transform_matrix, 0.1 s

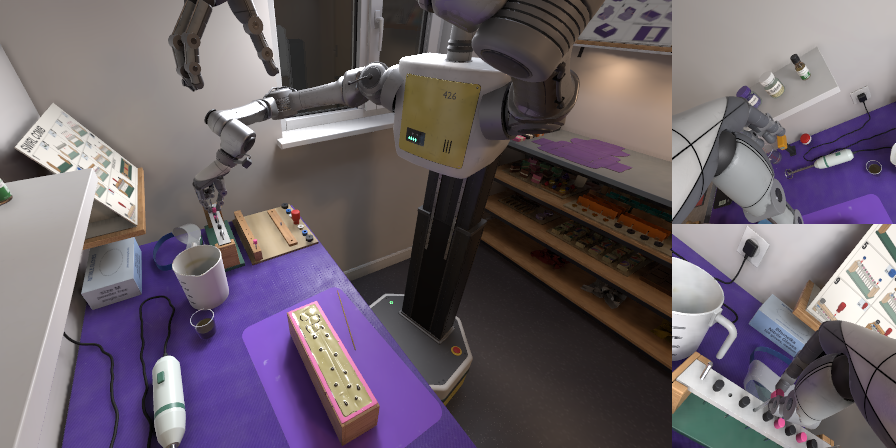R 629 -408 169, 5 -3 -100, 97 -25 6, 0, tips 17 39 135, 17 62 136, 7 48 70, -11 45 62. L 675 -6 606, 0 0 -100, -100 0 0, 104, tips 9 10 133, 25 -112 135, 6 -113 135, -11 -113 131. Base. Camera 893 461 687, -54 -61 -58, -74 67 -1
right matrix: 0.253 0.966 0.049 0.629 0.967 -0.251 -0.034 -0.408 -0.020 0.056 -0.998 0.169; gripper: 0.000; thumb: 0.017 0.039 0.135; index: 0.017 0.062 0.136; middle: 0.007 0.048 0.070; ring: -0.011 0.045 0.062
left matrix: 0.000 -1.000 -0.002 0.675 -1.000 0.000 0.002 -0.006 -0.002 0.002 -1.000 0.606; gripper: 0.104; thumb: 0.009 0.010 0.133; index: 0.025 -0.112 0.135; middle: 0.006 -0.113 0.135; ring: -0.011 -0.113 0.131
base: 0.000 0.000 0.000

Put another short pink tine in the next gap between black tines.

right matrix: 0.253 0.966 0.050 0.629 0.967 -0.252 -0.034 -0.408 -0.020 0.057 -0.998 0.167; thumb: 0.018 0.048 0.132; index: 0.018 0.055 0.133; ring: -0.010 0.045 0.062
